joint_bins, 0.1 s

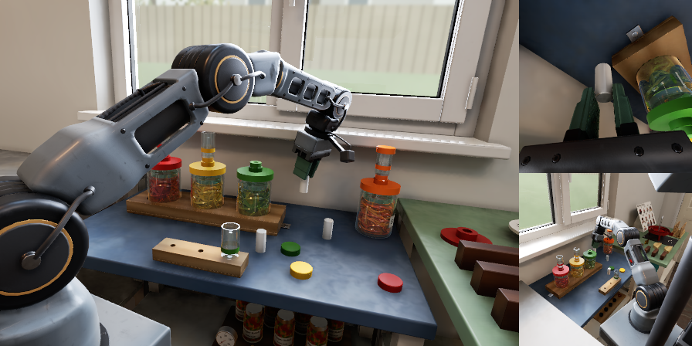R joints 20 49 52 16 80 -95, 638 -152 135, 8 26 -96, -95 30 1, 20. Torso joints 404. Base. Camera -116 -356 338, 88 38 -27, 41 -91 5

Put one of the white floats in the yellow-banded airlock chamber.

123 115 142 128 123 142 41 128 128 128 128
